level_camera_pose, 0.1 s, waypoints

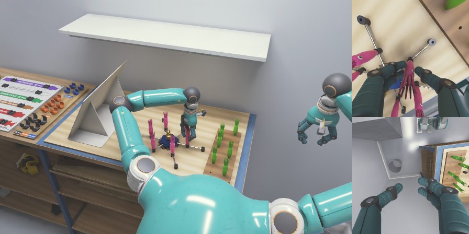R 460 646 724, 5 99 15, -92 -1 38, 31, tips 0 -25 145, 12 24 147, -12 23 147. L 57 892 1023, -4 100 1, 41 2 -91, 17, tips 0 17 144, 12 -16 147, -12 -17 146. Base. Camera 975, 0 60 80, 100 0 0
R615662431505599515408499538031t500500500i500500500m500500500 L514723506496600501541502409017t500500500i500500500m500500500 B500500500

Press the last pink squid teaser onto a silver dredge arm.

R615661431506599514408500538031t500501500 L514723506497600501540502409021t500502500i500498500m500498500
